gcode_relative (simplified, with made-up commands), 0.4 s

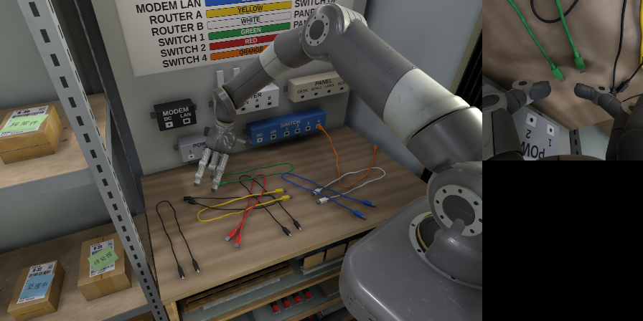R 771 47 57, 13 16 -98, -64 77 4, 32, tips 0 -29 158, 30 125 157, 0 27 160, -30 124 157. Base. Camera 2 438 711, 68 -44 -59, -56 -82 -4

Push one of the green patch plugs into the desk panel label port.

G91 G1 X10.4 Y-3.0 Z-35.1 A10.8 B-9.2 C4.0 S32.2
